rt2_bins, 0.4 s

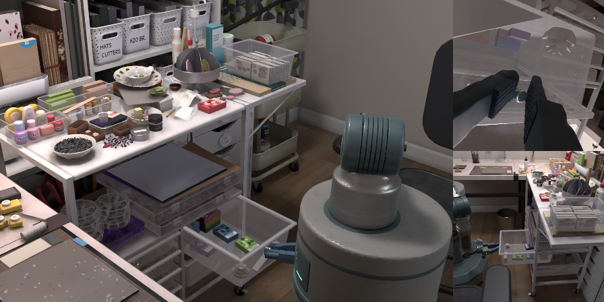R 182 -386 87, 91 -38 -13, 39 92 5, 14. Camera 394 1039 1185, -4 -89 -45, -100 4 2

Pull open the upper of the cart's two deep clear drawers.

0 121 136 128 128 128 128 255
